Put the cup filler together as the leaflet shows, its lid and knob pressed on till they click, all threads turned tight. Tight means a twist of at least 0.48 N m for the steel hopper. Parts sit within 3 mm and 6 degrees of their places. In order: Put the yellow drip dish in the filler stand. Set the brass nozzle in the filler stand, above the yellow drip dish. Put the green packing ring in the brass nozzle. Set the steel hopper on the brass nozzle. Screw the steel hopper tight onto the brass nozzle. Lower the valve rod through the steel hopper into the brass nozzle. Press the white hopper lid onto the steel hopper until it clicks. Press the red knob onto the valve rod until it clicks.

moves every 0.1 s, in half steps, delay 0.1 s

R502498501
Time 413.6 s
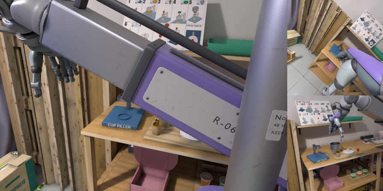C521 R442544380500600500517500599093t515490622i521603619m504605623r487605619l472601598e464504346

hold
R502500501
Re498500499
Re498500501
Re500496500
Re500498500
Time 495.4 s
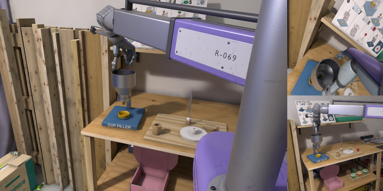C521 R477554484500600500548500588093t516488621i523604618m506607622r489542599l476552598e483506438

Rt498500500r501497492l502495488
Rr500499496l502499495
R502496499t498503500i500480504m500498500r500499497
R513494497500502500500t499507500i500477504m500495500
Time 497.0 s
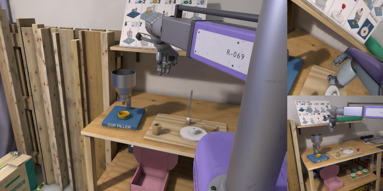C521 R526560480499600500555500583030t515522622i524565623m506570623r491531578l482533570e525512432

R609526487t500505500m500498500
R602528487500504500500t500504499i500498500m500497500
R590530488t501516495i499492498m500492497r500499496l501499498
R558528492501502498500t500501500i500501500m500499500r500500499l500500501
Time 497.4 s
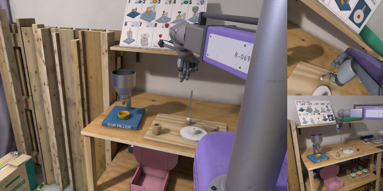C521 R548566477499600500556501583022t516529622i524565623m506565623r491531578l482533570e544517428

R526526494t499498501m500502501l500500501
R507516498i501505501
hold
R502500499
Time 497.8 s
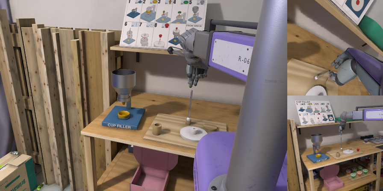C521 R555571476500600500557500582019t515531622i524565623m506565623r491531578l481532570e550521427

hold
hold
hold
hold
R501508498t500502500i500498500m500498500
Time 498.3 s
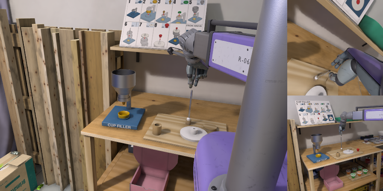C521 R556572476500600500557500582020t515530622i524565623m506565623r491531578l481532570e550521427

R502520499t500505499m500497499l501500500
R502532499t500502500i500499500m500498500
R502536499t500502499i500499500m500498499
R502534499t501506498i499497499m500496498r500499497l501500498
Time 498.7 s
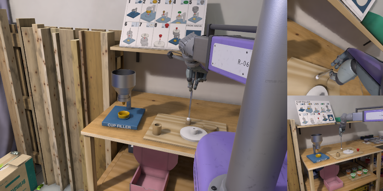C521 R556577476500600500557500582016t515533622i524564623m506563623r491531578l482532570e550525427

R501526498t500502500i500497500m500497500r500499500l500500501
R501514498t500502501i500496500m500496501r500500501
Rt499501501i500498500
Rt500503500i500497499m500495500r500501500
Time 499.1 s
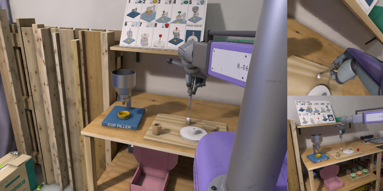C521 R555582477500600500557500582009t515536622i524560622m506559623r491531578l481532570e550530427

Rt500504500i500496499m500494500
Rt500504500i500498499m500494499
Ri500501501m500496500
Rt500499500
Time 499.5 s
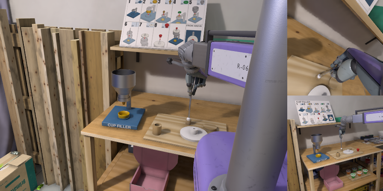C521 R555582477500600500557500582001t515539622i524557622m506553623r491532578l481532571e550530427

Rt500503499i500503501m500499500r500499499l501500499
Rt500505498i500501500m500497499r500499496l501500497
Rl502499496
Rr500499496
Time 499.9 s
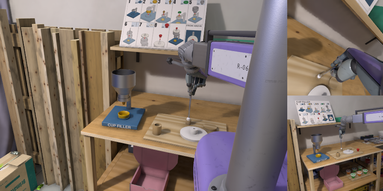C521 R555582477500600500557500582000t515541621i524560622m506551623r491531576l482532569e550530427

Rr500499496l501500497
Rr500499496
R502492499r500499496l501500498
R502480499
R501464498
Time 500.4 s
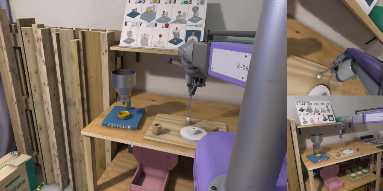C521 R556581477500600500557500582000t515542621i524561622m507550623r492530572l483531564e550528427

R494446498r500500498
R478432498
R453428498t500503499i499499500m499498499r500500498l501500500
R436426500t499498501i500503501m500501500r499502507l499502507
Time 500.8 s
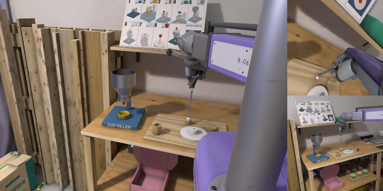C521 R552570476500600500557500582000t516543621i524560622m507550623r492530571l483531564e545518427

R429422502t499501501i500499500
R425420501i500497499
R425422501
R425420501l501500501
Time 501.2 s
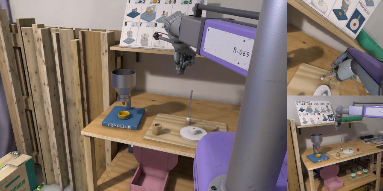C521 R539556477500600500557500582000t516543622i524560622m507552623r491531578l481532570e536508428

R427422502i500501501
R428422500i500502501
R428422500
R425422501i500499500
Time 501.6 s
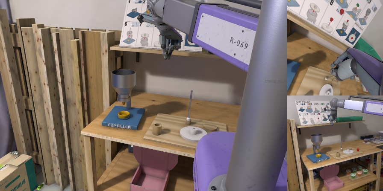C521 R523540477500600500557500582000t516543622i523559622m507552623r491532578l482532570e522495430

R423422503i500496499
R437440502
R469468500t499499500i500496499
hold
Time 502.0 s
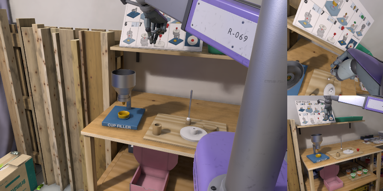C521 R508525478500600500557500582000t516543622i523556621m507552623r491532578l482532570e508482432

R502498499i500497499
R502498499i500501500
Rt499498500i500505501m499498499
Rt499485503i501519503m499493494
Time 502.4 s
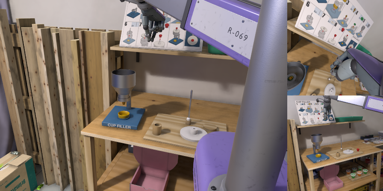C521 R507524478500600500557500582000t516542622i524555621m507552623r491532578l482532570e507481433

Rt499470504i498533502m498487482
Rt499458501i495539498m499486470
Rt501463498i492531495m500492471
Rt501474496i494518495
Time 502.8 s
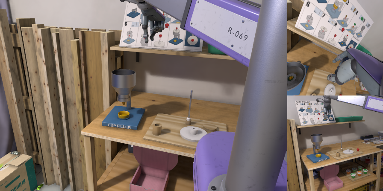C521 R507524478500600500557500582031t515516626i522585623m505539606r491532578l482532570e507481433

Rt502487497i496508497m501500492
hold
Rt499499500i499500500m501500499
R509504498t499503500i500497501
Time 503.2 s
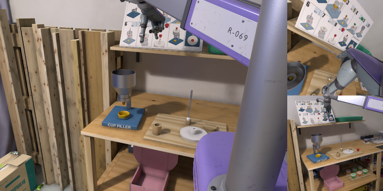C521 R507524478500600500557500582064t517491622i516603618m506536587r491532578l482532570e507481433

R517512498t499507500i500493502
R534526496t500510500i500491503
R553542495t500511500i500492502
R571558496t500511500i500494502
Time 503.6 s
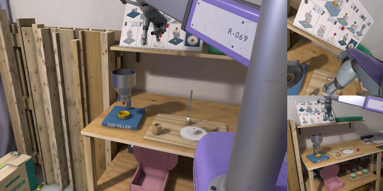C521 R510527478500600500557500582055t516497622i516597620m506536587r491532578l482532570e510483432

R579566498t499511500i499493502
R583572497t499510499i499492501
R583570497t500507500i500490501
R584570495t500506500i500489501
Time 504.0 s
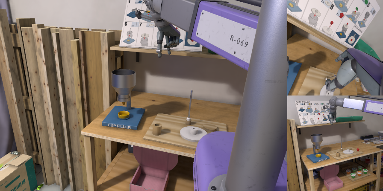C521 R525540478500600500557500582038t515510622i515588622m506536587r491532578l482532570e524495431

R584570495t500504500i500489500
R583570497t500504500i500489500
R583570497t500505500i500492500
R578568495t500506500i500495500
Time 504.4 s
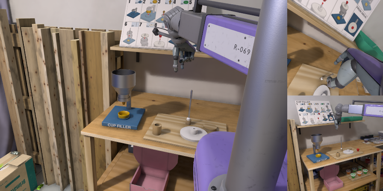C521 R542555477500600500557500582025t515516622i515575623m506536587r491532578l482532570e538508429

R567564495t500507500i500495500
R546550497t500507500i500495500
R523536498t500504500
R507520498t500504500
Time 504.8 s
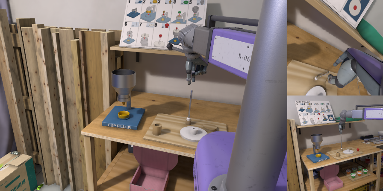C521 R556570477500600500557500582013t515524622i515567623m506536587r491532578l482532570e550520428

Rt500502499i500497499
Rt501511497i502488498m500499498r500499497l501500499
R502498499t500502500i500501500m499500500r500500499l500500501
Rt501507498i501497499m500500499r500499499l501500500
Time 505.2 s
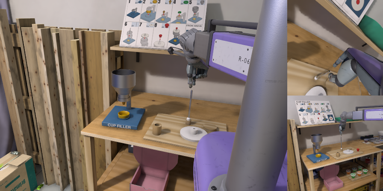C521 R556571477500600500557500582006t515528621i516562622m506536586r491532578l482532570e550521427

Rt499497501i499507501m500500501l500500501
Rm500500501
hold
hold
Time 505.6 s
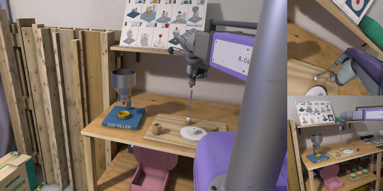C521 R556572477500600500557500582005t515531621i516565622m506536587r491531578l481532570e550521427

R501510498t500500501i500502500l501501501
R500522500t500502501i500498500
R500532500t500504499m500500499r500500499l501500500
R502536499t500502500i500501500m501500500r500501500l500500501
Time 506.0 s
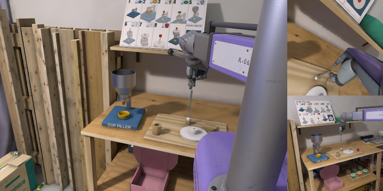C521 R556574477500600500557500582007t515529622i515567623m506536587r491531578l482532570e550523428

R502534499t500504500i500499500m501500500
R502528499t500504500i500496499m500500501
R501514498t500505500
Rt500504500m499500500
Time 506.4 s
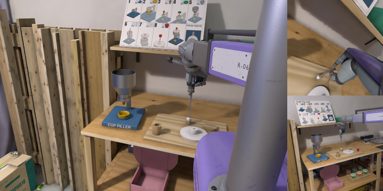C521 R556581477500600500557500582002t515534622i515564622m507536587r491532578l481532571e550529428

Rt500503500i500502500
Rt500504500i500504501
Rt500504500
Rt500504500
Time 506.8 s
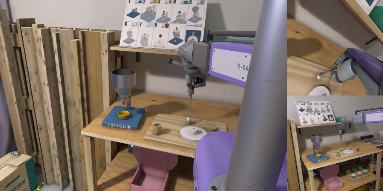C521 R556582477500600500557500582000t515538622i516563622m506536587r491532579l481532571e550530428

Rt500505500i500498500
Ri500496499
Ri500495499
Ri500498500
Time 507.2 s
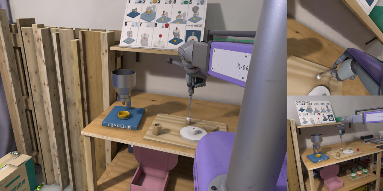C521 R556582477500600500557500582000t516540623i516563622m506537587r491532579l481532571e550530428

Rt499502499i499504501
Rt500507497i500502500m501499498r500499498l501500499
Rt500511496i500497499m501498496r500499496l502500497
Rt501514495i502491498m501498496l502499496
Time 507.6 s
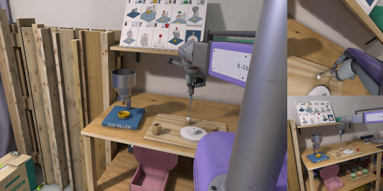C521 R556582477500600500557500582000t516542622i516564622m506537587r491532578l482532570e550530428

R501498496t499500500i500505501m500499500r500500501l500501501
R501494496t499504498i500501500m500499500r500500501l500501502
R501486496t500510495i501494499m500498496r500499497l501500499
R501482498t501515493i502487497l502499496
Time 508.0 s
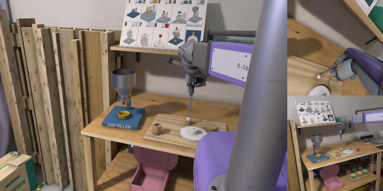C521 R556581477500600500557500582000t517543622i516564622m506537586r491531577l482532569e550529427

R501480498
R502482499m500498496r500499496l502500496
Rt499508497i500497499m500498496r500499496l501500496
Rt498503499i499501500r500499496
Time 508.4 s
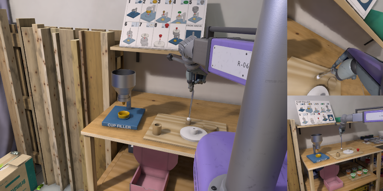C521 R556578477500600500557500582000t518547620i517558621m506537583r491530573l483531564e550527427

Rt498502499i499502500m501498496r500499496l501500496
Rt499504499i500499500r500499496
Rt499505498i500497500m501499496r500499496l500500497
Rt499507497i501495499r500500496l500500498
Rt499509496i501494498m500499496r500500496
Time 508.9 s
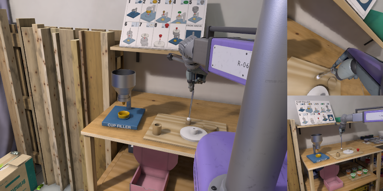C521 R556578477500600500557500582000t517547620i516560622m506537582r492528568l483531558e550526427

Rt497488502i500501500m500500502r500502508l499501509
R501498498t497484502i499504501r500502508
R501498498500498500500t498482502i499507501
Rt499486501i499509501m500500504r500501503
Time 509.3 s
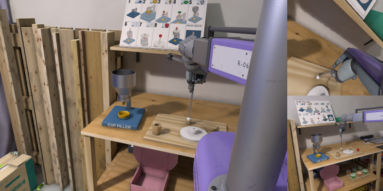C521 R556578477500600500557500582000t515537621i516562622m506537583r492530574l482531565e550526427

Rr499501503l500501502
Rl500501502
Rt500498500r500501502l500501502
hold
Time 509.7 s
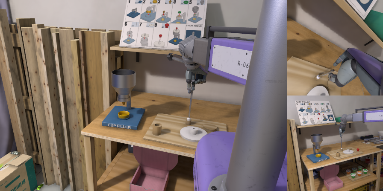C521 R555578477500600500556500583011t515527622i515569623m506537587r491531577l482532568e550526427

Rr500500501l500500501
Rl500500502
R502498499500502500500
hold
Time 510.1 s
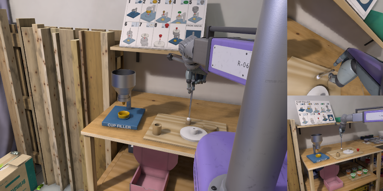C521 R555578477500600500556500583012t515526622i515569623m506537587r491531578l482532569e550526427

hold
hold
hold
R501506496
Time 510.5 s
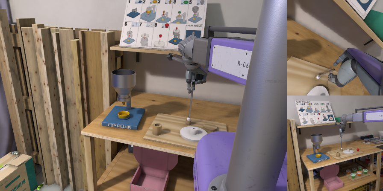C521 R556578477500600500557500582012t515526622i515569623m506537587r491531578l482532570e550526427

R502514494
R503524495
R503528495t500502500i500501500
R503526495t500505500i500498500
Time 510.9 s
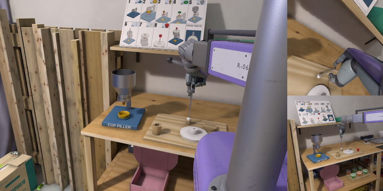C521 R556582476500600500557500582012t515526622i515569623m506537587r491531578l482532570e550529427

R502518494
R503510497t500505500
Rt500504500i500497500
Rt500504500i500497500
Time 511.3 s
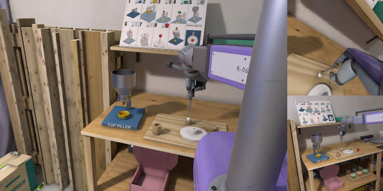C521 R556585476500600500557500582005t515532622i515567623m506537587r491531578l482532570e550533426

Rt500504500i500497500
Rt500504500i501496499
Ri501495499
Rt500504500i500498500
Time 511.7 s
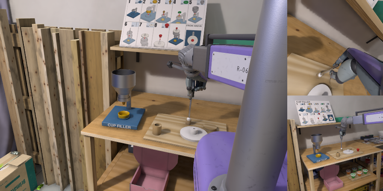C521 R556585476500600500557500582000t515537622i516562622m506537587r491531578l482532570e550533426

R501498498t500504500i500503501
Rt500504500i500503501
Rt500504500i500499500
Rt499505500i500496499
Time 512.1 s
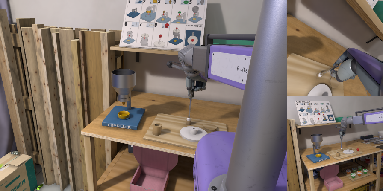C521 R556585476500600500557500582000t515540622i516564623m506537587r491531578l482532570e550533426

Ri500495499m500499500
hold
Rt500506497i500499500m500499499r500500499l501500500
Ri500499500m500498496r500499496l501499498
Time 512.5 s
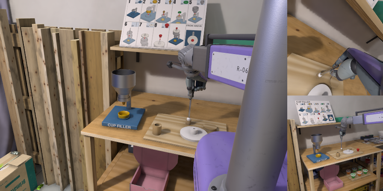C521 R556585476500600500557500582000t515540624i516560622m506537588r491531578l482532570e550533426

Rt500507497i500497500l501499496
Rm500498496r500499496
Rm500498496r500499496l501500497
Rm500498496r500499496l501500498
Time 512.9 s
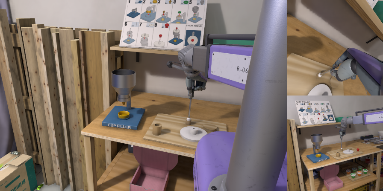C521 R556585476500600500557500582000t515541622i516561622m506537585r491530575l482531566e550533426

R502494499m500498496r500499496
R502486499m501498496l501500499
R502480499
R501478498
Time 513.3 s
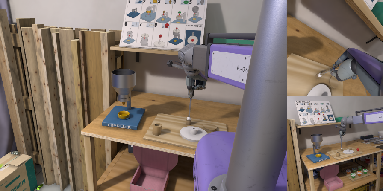C521 R556584476500600500557500582000t515541622i516561622m506536582r491529572l483531564e550532426

R501482498
Rt500507498i500496499m500498497r500500498
R502496499t501508497i501495499m500498497r500500497l501500500
Rt501509497i501494499m500499496l501500499
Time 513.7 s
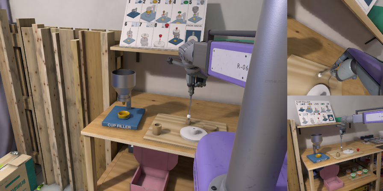C521 R556581476500600500557500582000t515541622i516560622m507535581r492529571l483531563e550529426

Rm500499496r500500496l501500498
R502496499t500509497i501493499m500499496l501500498
R501486498m500499496r500500496l501500498
R498470499m500499496
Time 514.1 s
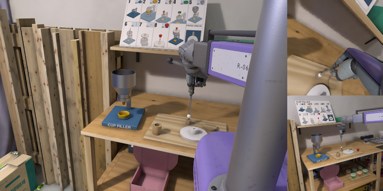C521 R556581476500600500557500582000t516542622i516560622m506535578r492529568l483531561e550529426

R481450501
R462432505m500499497r500500497
R445422506
R435414510
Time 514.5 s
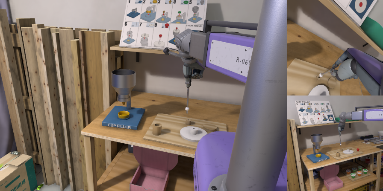C521 R550570476500600500557500582000t515542622i516560622m506534575r492529567l483531559e546522427

R429414511m501498498
R427412510
R427412510
R429414511
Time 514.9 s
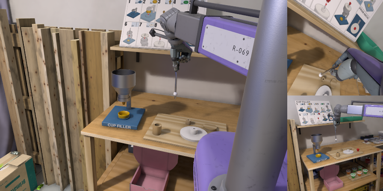C521 R535552479500600500557500582000t515542622i516560622m507533574r492529566l483531559e534507430

R425416510
R425420510
R419422510
R415426509
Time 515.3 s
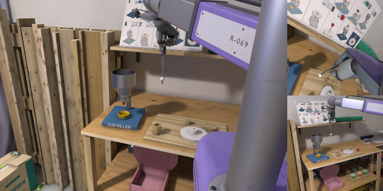C521 R517534481500600500557500582000t515542622i516560622m507533574r492529566l483531559e516489435

R409436509
R405448508
R398456505
R396468502
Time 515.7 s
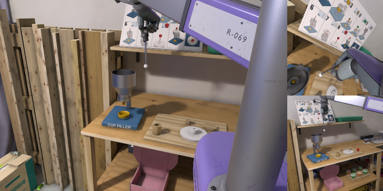C521 R500523483500600500557500582000t515542622i516560622m507533574r492529566l483531559e503481438

R399480499
R412492498
R445508498t502510497
R478518498
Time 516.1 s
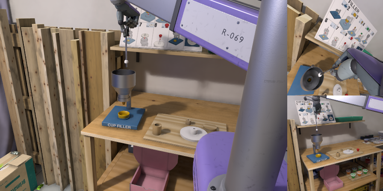C521 R480521483500600500557500582000t515542622i516560622m507533574r492529566l483531559e484477439

R499514498
hold
hold
hold
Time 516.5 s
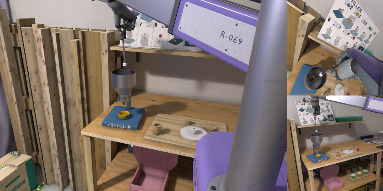C521 R478523483500600500557500582000t516542623i516560622m507533574r492529566l483531559e481479439

Rt500510496
hold
hold
hold
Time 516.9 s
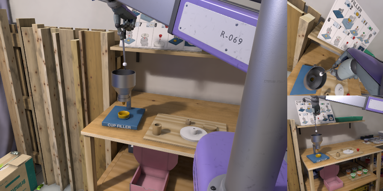C521 R478523483500600500557500582000t516542623i516560622m507533574r492529566l483531559e481479439

hold
R501508496
R498522493
R496542491
